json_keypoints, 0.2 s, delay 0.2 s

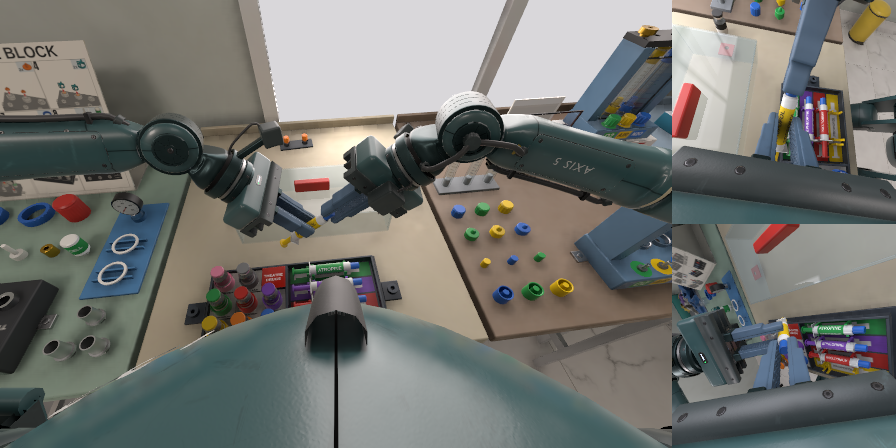R 376 4 996, 2 71 -70, 0 -70 -71, 11. L 375 49 967, 0 -68 -73, -100 -1 1, 15. Base. Head 0 52. Camera 104 0 1312, 62 0 -79, 0 -100 0
{"right": {"points": [374.0, -81.1, 1080.0, 375.9, 15.0, 1006.5, 376.1, -6.7, 984.6]}, "left": {"points": [374.9, 130.6, 1054.7, 357.0, 48.8, 966.9, 392.3, 49.2, 966.5]}, "base": [0.0, 0.0, 0.000], "head": [0.000, 0.907]}

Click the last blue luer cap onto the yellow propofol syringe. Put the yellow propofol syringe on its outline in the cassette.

{"right": {"points": [373.3, -90.3, 1088.3, 374.3, 2.1, 1011.1, 374.3, -11.9, 996.9]}, "left": {"points": [374.3, 125.0, 1060.1, 364.6, 40.3, 975.1, 384.6, 40.5, 975.0]}, "head": [0.000, 0.905]}
